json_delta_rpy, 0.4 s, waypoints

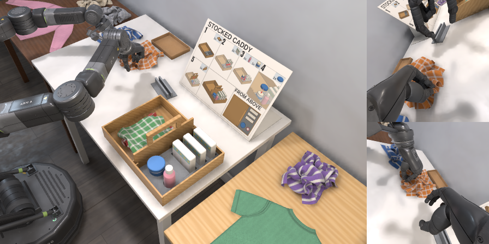R 652 -173 952, 0 0 -100, 87 50 0, 47, tips 15 16 124, 24 78 125, 6 78 125, -10 40 66, -21 39 60. L 695 -15 877, 1 0 -100, -64 77 -1, 0, tips 16 -41 124, 25 -51 126, 6 -44 124, -10 -43 56, -22 -42 51. Base. Camera 148 -1125 1805, 42 50 -76, 78 -63 1

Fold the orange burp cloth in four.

{"right": {"position": {"x": -1.2, "y": 4.2, "z": -0.5}, "rotation": {"roll": -0.3, "pitch": 0.3, "yaw": 0.4}, "thumb": {"thumb_x": 0.1, "thumb_y": 0.7, "thumb_z": 0.0}, "index": {"index_x": 0.0, "index_y": 0.1, "index_z": 0.0}, "middle": {"middle_x": 0.0, "middle_y": -0.8, "middle_z": 0.0}, "ring": {"ring_x": -0.1, "ring_y": 0.1, "ring_z": 0.1}, "little": {"little_x": 0.3, "little_y": -0.1, "little_z": -0.1}}, "left": {"position": {"x": -16.2, "y": 17.5, "z": 32.7}, "rotation": {"roll": 0.4, "pitch": 0.3, "yaw": 0.7}, "thumb": {"thumb_x": 3.6, "thumb_y": -36.1, "thumb_z": -20.2}, "index": {"index_x": -7.8, "index_y": 21.4, "index_z": -10.4}, "middle": {"middle_x": -2.0, "middle_y": 13.8, "middle_z": -9.6}, "ring": {"ring_x": -0.1, "ring_y": -0.2, "ring_z": -0.3}, "little": {"little_x": 0.6, "little_y": 0.7, "little_z": 0.3}}}
